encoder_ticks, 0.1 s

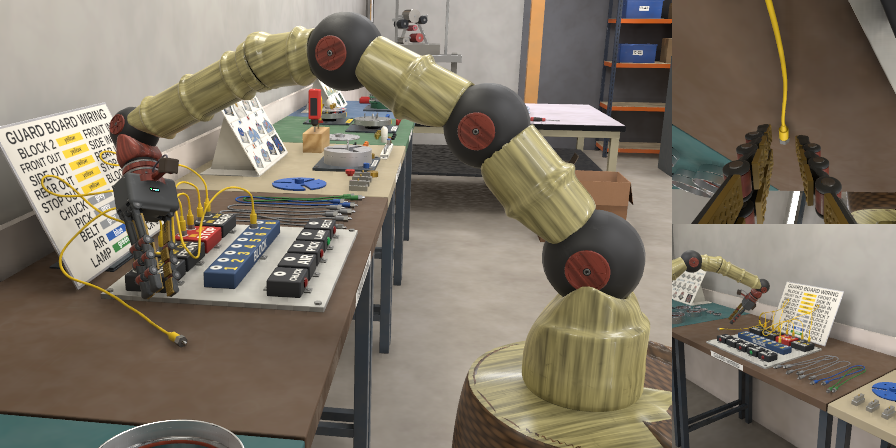R joints 38 42 13 60 26 96 12, 595 -288 932, -11 64 -76, -83 -48 -28, 24. Torso joints 94. Base. Camera 573 812 1322, -22 -94 -27, -97 22 1
2481,2531,2191,2731,2343,3144,2184,24,94,0,0,2048

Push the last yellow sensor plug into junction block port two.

2472,2495,2212,2777,2346,3112,2177,24,94,0,0,2048
